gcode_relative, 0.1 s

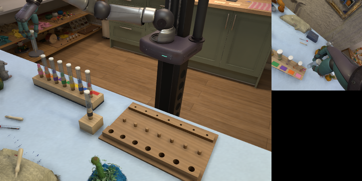R 620 -336 272, 1 0 -100, 99 16 1, 12, tips 15 31 124, 25 57 126, 6 58 125, -10 43 56, -22 42 51. Base. Camera 1062 639 666, -63 -52 -58, -64 77 1

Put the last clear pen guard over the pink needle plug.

G91 G1 X0.4 Y-0.9 Z-4.5 A0.0 B0.0 C0.0 S0.2
